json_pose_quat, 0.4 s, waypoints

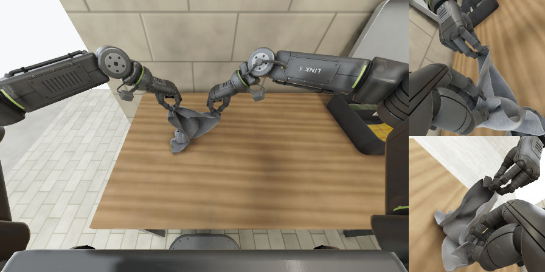R 518 -42 191, 3 9 -100, 5 99 9, 0, tips 13 37 102, 20 47 105, 4 45 104, -8 36 47, -18 35 43. L 514 110 210, 4 -7 -100, -31 95 -8, 0, tips 15 -37 102, 21 -49 105, 4 -48 104, -8 -36 47, -18 -35 43. Base. Head 0 52. Camera 130 1 552, 61 0 -79, 0 -100 0
{"right": {"position": [0.518, -0.042, 0.191], "rotation": [0.015, 0.026, 0.999, 0.044], "gripper": 0.000, "thumb": [0.013, 0.037, 0.102], "index": [0.020, 0.047, 0.105], "middle": [0.004, 0.045, 0.104], "ring": [-0.008, 0.036, 0.047], "little": [-0.018, 0.035, 0.043]}, "left": {"position": [0.514, 0.110, 0.210], "rotation": [0.017, -0.157, 0.987, -0.036], "gripper": 0.000, "thumb": [0.015, -0.037, 0.102], "index": [0.021, -0.049, 0.105], "middle": [0.004, -0.048, 0.104], "ring": [-0.008, -0.036, 0.047], "little": [-0.018, -0.035, 0.043]}, "base": [0.000, 0.000, 0.000], "head": [0.000, 0.907]}

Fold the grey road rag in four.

{"right": {"position": [0.555, -0.059, 0.247], "rotation": [0.045, 0.070, 0.996, 0.040], "thumb": [0.015, 0.050, 0.096], "index": [0.018, 0.037, 0.101], "middle": [0.004, 0.038, 0.101], "ring": [-0.009, 0.036, 0.046], "little": [-0.018, 0.034, 0.043]}, "left": {"position": [0.555, 0.090, 0.258], "rotation": [0.043, -0.138, 0.989, -0.035], "thumb": [0.015, -0.049, 0.096], "index": [0.019, -0.040, 0.101], "middle": [0.005, -0.042, 0.101], "ring": [-0.009, -0.036, 0.047]}}
